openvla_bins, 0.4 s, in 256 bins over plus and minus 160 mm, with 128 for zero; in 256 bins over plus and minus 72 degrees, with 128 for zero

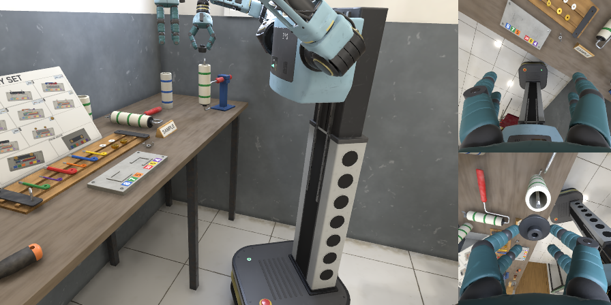R -119 -470 1376, -5 99 12, 100 5 -3, 43, tips 19 -30 131, 19 30 131, -19 30 131, -19 -29 131. L -171 -324 884, -3 91 40, -20 -40 89, 112, tips 19 66 131, 19 -66 131, -19 -66 131, -19 66 131. Base. Camera 1260, 3 -91 -40

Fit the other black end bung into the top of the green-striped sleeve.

132 138 141 128 129 127 64 128 128 128 128 128 128 128 128 128 128 128 128 128 128 128 128 128 128 255 128 128 128 128 128 128 128 128 128 128 128 128 128 128 128
